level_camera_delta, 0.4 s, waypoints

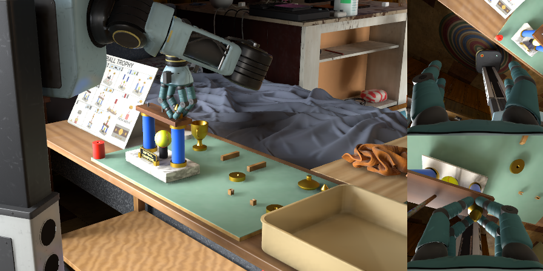R -73 459 1584, 0 100 0, 82 0 -58, 2, tips 19 -9 129, 19 8 130, -19 8 130, -19 -7 129. L -488 210 1750, 0 100 0, 95 0 -32, 112, tips 19 66 131, 19 -66 131, -19 -66 131, -19 66 131. Base. Camera 654, 0 31 95, 100 0 0

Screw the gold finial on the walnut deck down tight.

R499499500500500500519t500491501i500510501m500510501r500489502 L499500500 B500500500
